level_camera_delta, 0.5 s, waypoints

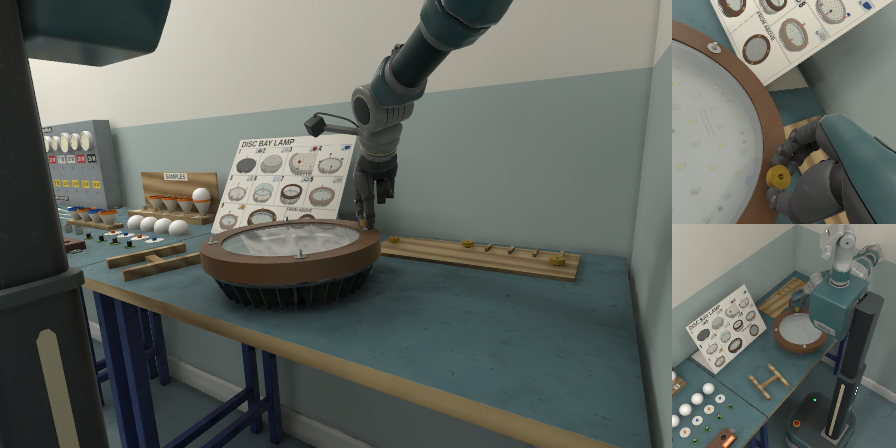R 51 145 708, 0 100 0, -4 0 100, 18, tips 14 30 124, 24 63 125, 6 62 125, -10 43 56, -22 42 51. Base. Camera 249, -1 21 98, 100 5 0

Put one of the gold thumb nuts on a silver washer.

R501501501500573499485t502510497i499495498m501495498r500500500l501499501 B500500500
